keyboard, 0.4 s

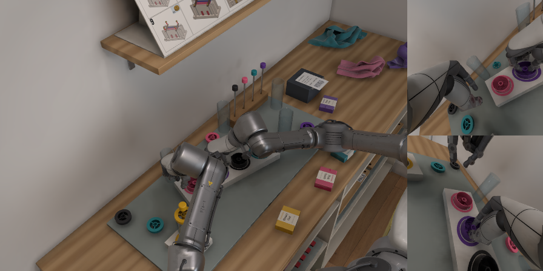R -14 1030 898, -1 100 0, -98 -1 17, 3, tips 16 38 134, 17 65 135, 7 48 68, -11 46 60. L -131 948 786, 0 100 0, 56 0 -83, 9, tips 16 -33 134, 17 -68 136, 7 -47 81, -11 -44 71. Base. Camera 1084, -4 69 72, 100 6 0

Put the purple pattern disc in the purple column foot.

R> r21 z4 thumb 0 -3 0 index 0 2 0 L> x1
